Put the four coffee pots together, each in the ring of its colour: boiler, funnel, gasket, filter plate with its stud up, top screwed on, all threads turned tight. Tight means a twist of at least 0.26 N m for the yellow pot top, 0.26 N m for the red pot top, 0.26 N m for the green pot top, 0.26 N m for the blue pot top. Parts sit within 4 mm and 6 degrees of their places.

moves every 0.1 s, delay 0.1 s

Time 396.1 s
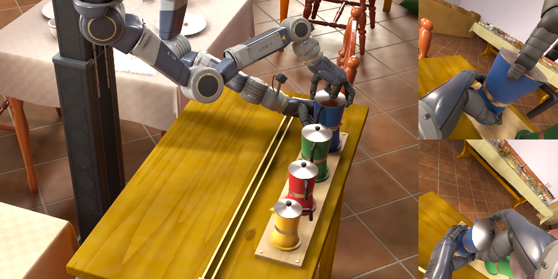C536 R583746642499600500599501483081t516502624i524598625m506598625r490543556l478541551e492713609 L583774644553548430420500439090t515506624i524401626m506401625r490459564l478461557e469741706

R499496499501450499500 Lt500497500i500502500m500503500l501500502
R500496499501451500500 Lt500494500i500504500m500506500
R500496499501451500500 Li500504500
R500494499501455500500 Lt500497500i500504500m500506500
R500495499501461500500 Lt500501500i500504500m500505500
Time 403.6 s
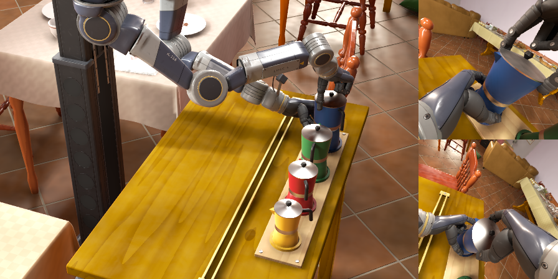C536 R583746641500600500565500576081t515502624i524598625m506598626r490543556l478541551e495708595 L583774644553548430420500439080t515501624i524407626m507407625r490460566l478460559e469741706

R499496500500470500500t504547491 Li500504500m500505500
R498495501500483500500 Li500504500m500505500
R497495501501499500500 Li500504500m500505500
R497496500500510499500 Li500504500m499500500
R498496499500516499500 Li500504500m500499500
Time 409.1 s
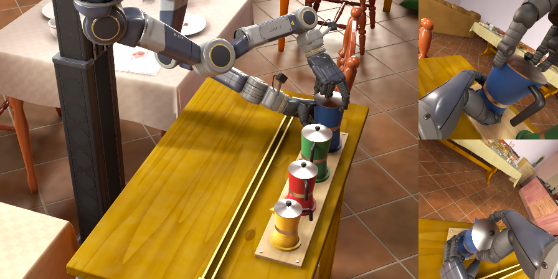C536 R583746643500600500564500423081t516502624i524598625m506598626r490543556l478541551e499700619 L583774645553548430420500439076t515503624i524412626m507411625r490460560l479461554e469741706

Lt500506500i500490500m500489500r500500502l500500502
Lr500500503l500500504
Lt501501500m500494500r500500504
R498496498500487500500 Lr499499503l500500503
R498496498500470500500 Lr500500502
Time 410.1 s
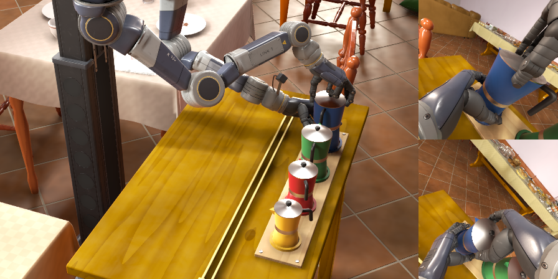C536 R583746642499600500600501500081t517502624i524598625m506598626r490543556l478541551e493712601 L583774644553548430420500439090t515506624i524401626m507401625r490460566l479461560e469741706

R499496499501452500500e505491485 Lt500495500i500505500m500505500
R500496499501453500500t501547491 Lt500495500
R500496499501456500500 Lt500495500i500504500m500505500
R499495499501462500500e518472504 Lt499500500i500504500m500505500
R499495500501467500500e520468510 Li500504500m500505500
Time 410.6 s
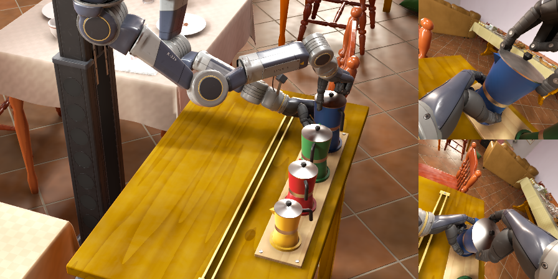C536 R583746641500600500565500576081t516502624i524598625m506598626r490543556l478541551e495707594 L583774644553548430420500439080t516501624i524407626m507407625r490460566l479461560e469741706

R499495500500470500500e521465517 Li500504500m500505500
R498495501501483500500e513478513 Li500504500m500505500
R497495501501499500500e502497501 Li500504500m500505500
R497496500500510500500e495509493 Li500504500m499500500
R498497500500516500500 Lt500499500i500504500
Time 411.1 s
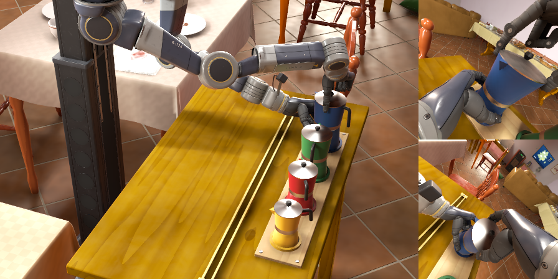C536 R583746641500600500540500592081t515502624i524598625m506598626r490543556l478541551e501697598 L583774645553548430421500439076t515503624i524412626m507412625r490460566l479461560e469741706

R498497500500526500500 Lt501487501i499504500m500506499l500500499
R497497501500538500500e481532495 Lt501472501i499511500m500514498r500500497l500500497
R497497501500545499500 Lt502459497i498519499m500520496
R498496501500547499500e486521509 Lm499520496r500500497
R498496502500547500500 Li499520498m499521496r500500497l501499497
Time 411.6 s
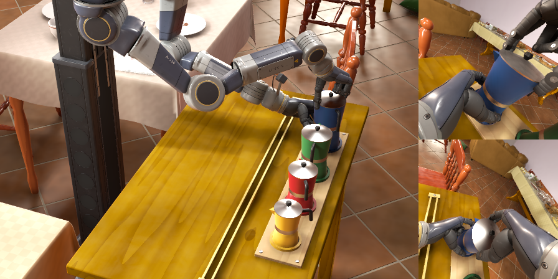C536 R583746641500600500586500550081t515502624i524598625m506598626r490543556l478541551e493711595 L583774644553548430420500440072t514500625i524413626m506412625r490460563l479461557e469742706

R498497502500548500500
R499497502499549500500 Lt503461496r500500497
R499497502499549500500 Li498519498r500500497l500500498
R499496502499549500500
R499496501499549500500 Lt503463496i498518498m500519496l500500498
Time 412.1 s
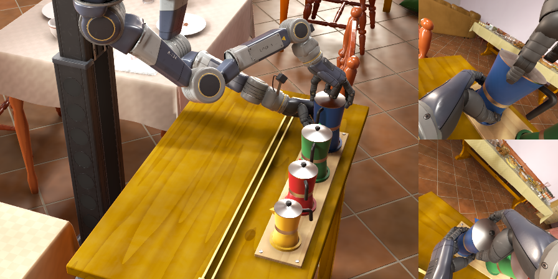C536 R583746642500600501593501464081t515502624i524598625m506598626r490543556l478541551e493712606 L583774644553548430420500439072t514500625i524414626m506413625r491460559l479460554e469741706

R499496501499539500500 Lt501482501i500509500m500509499l500500499
R498496500499524500500 Lt500501500i501500500m500500501r500500501l500500501
R498496499500511500500 Lt500502500i500498500m500498500
R498496499500504500500 Lt500502500i500497500m500497500
Lt500502500i500496500m500496499
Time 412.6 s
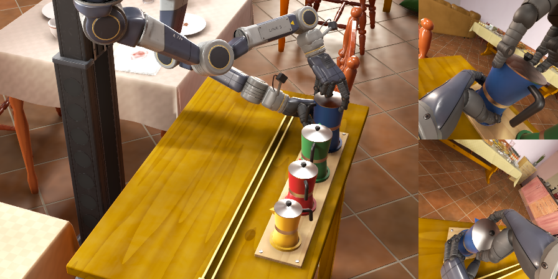C536 R583746643499600500564501423081t515502624i524598625m506598626r490543556l478541551e498701621 L583774645553548430420500439076t514503624i524412626m506411626r491460559l479460554e469741706

Lt501506500i500490500m500490500r500500502l500500502
Lt501505500m500492500l500500503
R498497500500498499500 Lt501501500i500493500m500494500l500500503
R498497499500485499500 Lt500497500r500500502
R498497498500469500500e492524468 Ll500500502
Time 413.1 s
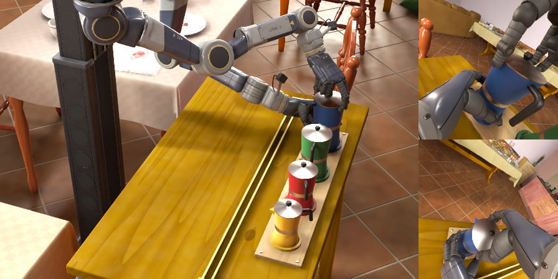C536 R583746643500600500567500426081t515502624i524598625m506598626r490543556l478541551e498701621 L583774645553548430420500439091t515507625i524401626m506401625r491460561l478460557e469741706

R498497498500458500500 L498499499r500500502
R498496498500450500500 Lr499500502
R498496498500447500500t504547491i497472500 Ll500500501
R498496498501448499500 Lr500500502
R499496499501450499500 Lt500496500i500502500m500504500r500500502l501501501
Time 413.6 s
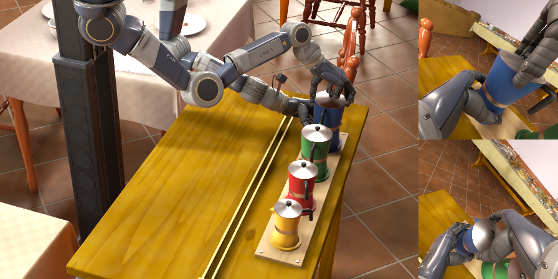C536 R583746642499600499600501502081t516502624i524598625m506598626r490543556l478541551e492714603 L583774644553548430420500439089t515505624i524401626m506401625r490460564l478460559e469742706

R499496499501452500500 Lt500495500i500504500m500505500
R500495499501453500500 Lt500495500m500505500
R500496499501456500500e517473494 Lt500495500i500503500m500505500
R500496499501463500500e519470500 Lt499500500i500503500m500505500
R499496499501467500500e520467509 Lt500501500i500503500m500505500
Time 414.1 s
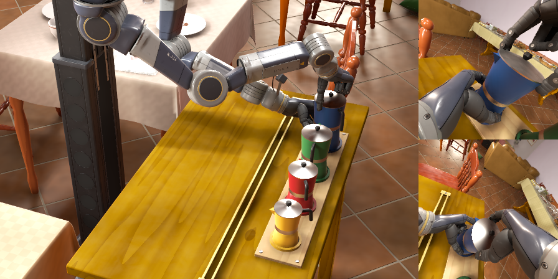C536 R584746641500600499564500577081t517502624i523598625m506598625r490543556l478541551e495708596 L583774644553548430420500439079t515500624i524405626m506407625r490460566l479461560e469741706

R498496501501470501500 Li500503499m500505500
R498495501500481500500t501547491i499473501 Lt500499500i500503499m500505500
R498495501500492500500 Li500504500m500501500
Li500506500m500499500
Li500507500
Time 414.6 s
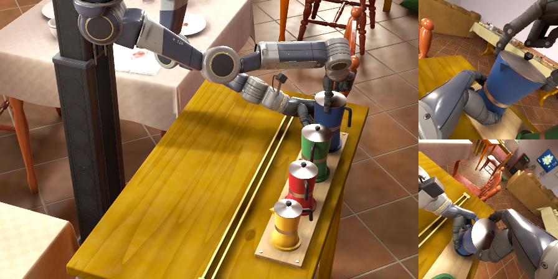C536 R584746641500600500533501594081t517502624i524598625m506598625r490543556l478541551e503695601 L583774645553548430421500439076t515502624i524411625m506412625r490460566l479461560e469741706

Lt500493501i500503500m500503500
Lt500477500i499509500m500510499r500499498l500500498
R498496500500506499500 Lt501463498i498516500m500517498r500500497l500500497
R497497501500519499500 Lt502459496i498520499m499519497l501500497
R496497501501528500500 Lt502460495i498522498m499521496r500500497l501499497
R496496501501533500500e480534499 Lr500500497
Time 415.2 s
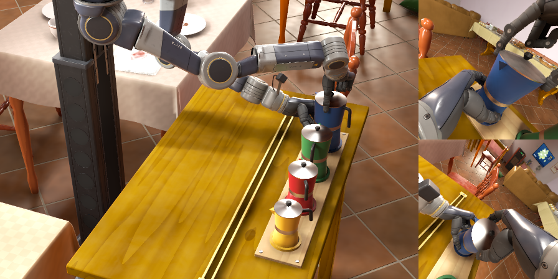C536 R584746641500600499545501589081t515502624i524598625m506598625r490543556l478541551e500700598 L583774645553548430420500439071t515498625i524412625m506412625r490460563l479461557e469741706

R497496502501540500500e478536516 L499499499500500500500m500520496l500500498
R498496502500547500500e477532525 Lr500500497l500500498
R498496502500551499500e484521524
R498496501500552499500 Lr500499497l500499498
R498496501499553500500
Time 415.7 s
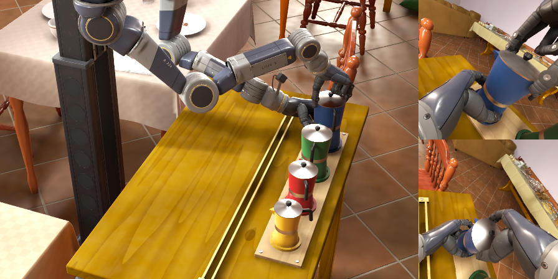C536 R583746642500600501595500532081t515502624i525598625m506598625r490543556l478541551e489717604 L583774645553548430420500440071t515498625i524412625m506413625r490460559l479460554e469741706

R499496502499554500500
R499496503499554500500 Lt504460495r500499499l500499498
R499496503499553500500
R498495502499536500500
R498495501499515500500 Lr499499499
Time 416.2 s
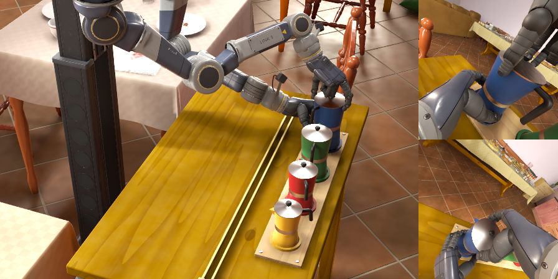C536 R583747642500600501579500438081t515502624i525598625m506598625r490543556l478541551e493709620 L583774645553548430420500440071t514498625i524412625m506413625r490459557l478459551e469741706

hold
hold
R498496499501504501500 Lt503465497i499518499m499517497r500499499
R498496500501507500500t504547491i497472501 Lt501485500i499508500m500507499
R498496501500501500500 Lt500501500i500499500m500499500r500501500
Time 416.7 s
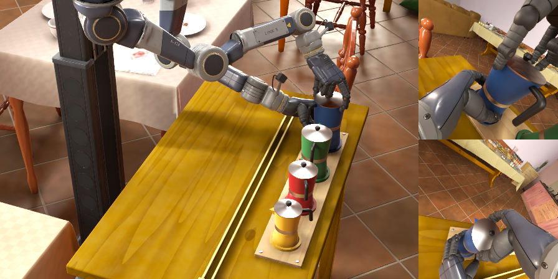C536 R583746643500600500568500427081t515502624i525598625m506598625r490543556l478541551e495705624 L583774645553548430420500440071t515499625i524412625m506413625r490458556l478459551e469741706

R498496500500491500500 Lt500502500i500498500m500498500r500501501
R498496499500473500500 Lt500502500i500497500m500497500
R497496498500457501500 Lt500503500i500496500m500496500
R497497497500449500500 Lt500507500i500490500m500489500r500500503l501502502
R498496497501447500500 Lt500506500i500492500m500491500r500501504l500502505
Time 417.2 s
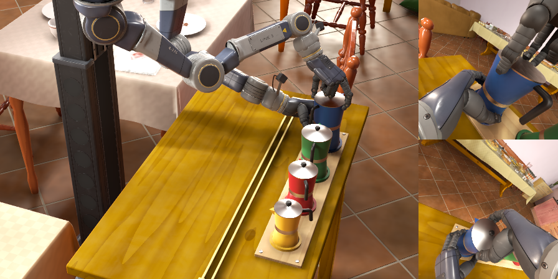C536 R583746643499600500589500454081t516502624i524598625m506598625r490543556l478541551e491713617 L583774644553548430420500440079t515502624i524409625m506409625r490459557l478459551e469741706

R499496498501447500500e496507471 Lt500501500m500494500r500501503l500501504
R499496499501448499500e504497475 Lt500497500i500503500m500503500r500501507l500501507
R499496498501448499500 Lt500495500i500506500m500505500
R500495498501449500500 Lt500496500m500505500
R500495499501454500500 Lt500495500i500505500m500505500
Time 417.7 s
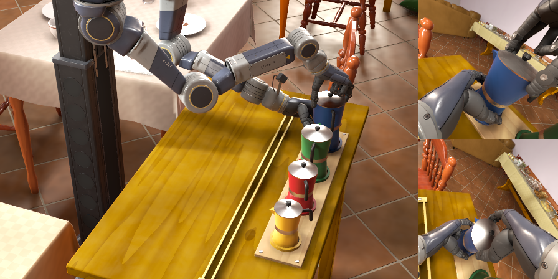C536 R583747642500600499588500548081t516502624i524598625m506598625r490543556l478541551e490716604 L583774644553548430420500440086t515505624i524405625m506403625r490460564l478461559e469741706

R500495500501461500500 Lt500495500i500505500m500505500
R500496500501466500500 L499499500t500496500i500505500m500505500
R499495500501474499500 Lt500501500i500505500m500505500
R498495500500486499500 Lt500495500i500502500m500502500
Lt500479500i499509500m500508499r500500498l501499498
